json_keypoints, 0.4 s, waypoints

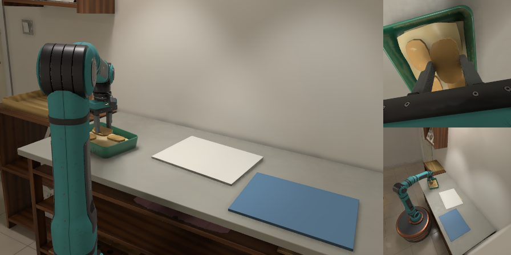R 527 257 99, 0 0 -100, -97 24 0, 47. Camera -574 -574 600, 87 35 -33, 40 -92 7
{"arm": {"points": [526.3, 257.2, 219.0, 558.8, 248.7, 99.1, 494.2, 264.8, 98.9]}}

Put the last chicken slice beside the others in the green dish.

{"arm": {"points": [526.2, 255.9, 218.7, 558.1, 247.6, 98.8, 494.6, 263.5, 98.6]}}
